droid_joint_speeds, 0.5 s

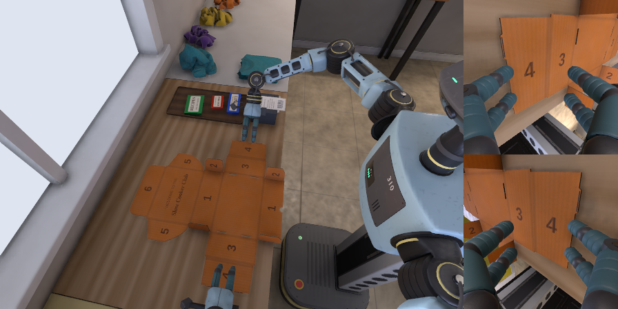R joints 95 67 -112 86 -42 65 -89, 486 -267 56, 0 67 -74, 1 -74 -67, 60, tips 19 -38 131, 19 38 131, -19 38 131, -19 -38 131. L joints 93 69 -110 88 -44 65 -88, 482 268 55, 0 -67 -74, 0 -74 67, 60, tips 19 38 131, 19 -38 131, -19 -38 131, -19 38 131. Torso joints 683. Base. Camera 436 374 846, 11 -56 -82, -98 -18 -1

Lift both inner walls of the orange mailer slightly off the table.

[0.01, -0.04, -0.05, 0.04, 0.01, -0.08, 0.02, 0.46, 0.000, 0.000, 0.000, 0.000, 0.000, 0.000, 0.000, 0.000, 0.000, 0.000, 0.000, 0.000, 0.03, -0.04, -0.08, 0.04, 0.02, -0.09, 0.01, 0.46, 0.000, 0.000, 0.000, 0.000, 0.000, 0.000, 0.000, 0.000, 0.000, 0.000, 0.000, 0.000, -0.003, 0.000, 0.000, 0.000]
